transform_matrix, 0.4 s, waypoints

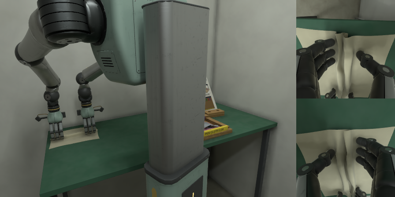R 566 -5 24, -2 0 -100, -94 35 2, 43, tips 0 -31 145, 23 29 146, 0 29 147, -23 29 147. L 628 157 25, -1 1 -100, 93 -36 -1, 43, tips 0 31 145, 23 -30 147, 0 -29 147, -23 -29 146. Base. Camera -456 436 490, 71 -65 -26, -68 -73 -3
right matrix: -0.347 -0.938 -0.017 0.566 -0.938 0.347 0.003 -0.005 0.004 0.017 -1.000 0.024; gripper: 0.043; thumb: 0.000 -0.031 0.145; index: 0.023 0.029 0.146; middle: 0.000 0.029 0.147; ring: -0.023 0.029 0.147
left matrix: 0.359 0.933 -0.011 0.628 0.933 -0.359 0.009 0.157 0.004 -0.013 -1.000 0.025; gripper: 0.043; thumb: 0.000 0.031 0.145; index: 0.023 -0.030 0.147; middle: 0.000 -0.029 0.147; ring: -0.023 -0.029 0.146
base: 0.000 0.000 0.000

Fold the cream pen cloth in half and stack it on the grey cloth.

right matrix: -0.347 -0.938 -0.017 0.566 -0.938 0.347 0.003 -0.005 0.004 0.017 -1.000 0.018; index: 0.023 0.030 0.146; ring: -0.023 0.029 0.146
left matrix: 0.359 0.933 -0.011 0.628 0.933 -0.359 0.009 0.157 0.004 -0.013 -1.000 0.017; index: 0.023 -0.029 0.147; ring: -0.023 -0.029 0.147
